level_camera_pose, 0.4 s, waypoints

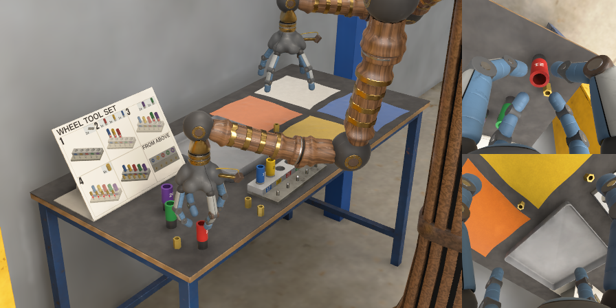R 193 928 2306, 0 100 0, -63 0 -78, 195, tips 0 -110 179, 109 0 179, 0 109 179, -109 0 179. L -87 1067 1620, 0 100 0, 51 0 -86, 54, tips 0 37 179, 37 0 179, 0 -37 179, -37 0 179. Base. Camera 1166, 0 47 88, 100 0 0
R548732826500600500437500422195t500500500i500500500m500500500r500500500 L478767655500600500551500414054t500500500i500500500m500500500r500500500 B500500500

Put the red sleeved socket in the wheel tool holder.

L479774655500600500551500414054m500500499
